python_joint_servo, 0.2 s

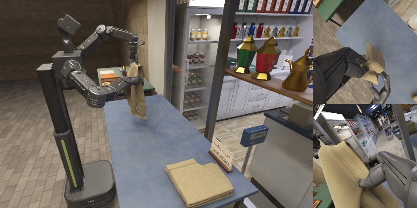R joints 52 66 -66 126 20 -17 130, 498 -91 451, 13 95 -27, 99 -12 5, 35, tips 13 17 104, 17 64 105, 3 66 105, -10 66 102, -23 67 92. L joints 132 8 -124 76 140 -77 143, 525 -34 547, 3 -67 -75, 4 -74 67, 0, tips 13 -41 102, 18 -51 107, 4 -49 105, -10 -43 103, -23 -44 92. Torso joints 919. Base. Camera 217 -1336 835, 31 85 -43, 94 -34 0
right.servo_j([0.901, 1.148, -1.149, 2.207, 0.355, -0.293, 2.271])
right.gripper.move(0.035)
right.move_thumb(0.013, 0.017, 0.104)
right.move_index(0.017, 0.064, 0.105)
right.move_middle(0.003, 0.066, 0.105)
right.move_ring(-0.010, 0.066, 0.102)
right.move_little(-0.023, 0.067, 0.092)
left.servo_j([2.304, 0.133, -2.156, 1.327, 2.449, -1.336, 2.501])
left.gripper.move(0.000)
left.move_thumb(0.013, -0.041, 0.102)
left.move_index(0.018, -0.051, 0.107)
left.move_middle(0.004, -0.049, 0.105)
left.move_ring(-0.010, -0.043, 0.103)
left.move_little(-0.023, -0.044, 0.092)
torso.move(0.919)
base.move(0.000, 0.000, 0.000)

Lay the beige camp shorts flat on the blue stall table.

right.servo_j([0.899, 1.141, -1.144, 2.214, 0.352, -0.306, 2.273])
right.gripper.move(0.028)
right.move_thumb(0.013, 0.020, 0.103)
right.move_index(0.017, 0.062, 0.105)
right.move_middle(0.003, 0.063, 0.105)
right.move_ring(-0.010, 0.064, 0.102)
right.move_little(-0.023, 0.066, 0.092)
left.servo_j([2.305, 0.133, -2.155, 1.326, 2.450, -1.338, 2.501])
left.move_thumb(0.019, -0.072, 0.078)
left.move_index(0.016, -0.023, 0.092)
left.move_middle(0.004, -0.037, 0.099)
left.move_ring(-0.010, -0.042, 0.102)
left.move_little(-0.023, -0.044, 0.091)
